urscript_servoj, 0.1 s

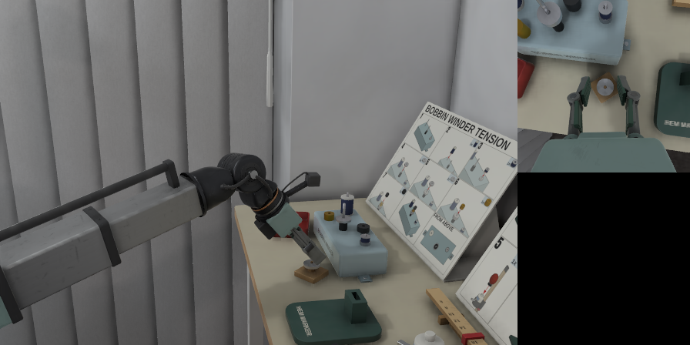R joints -36 102 140 142 -12 -64 -162, 774 472 56, 59 20 -78, 32 -95 0, 45. Torso joints 374. Base. Camera 694 -557 576, -2 94 -33, 100 2 0
servoj([-0.6259, 1.7730, 0.140, 0.142, -0.2049, -1.1253, -2.8195])
rq_move(135)
set_torso([0.374])
set_base([0.000, 0.000, 0.0000])

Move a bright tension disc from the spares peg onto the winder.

servoj([-0.6231, 1.7575, 0.139, 0.140, -0.2054, -1.1099, -2.8187])
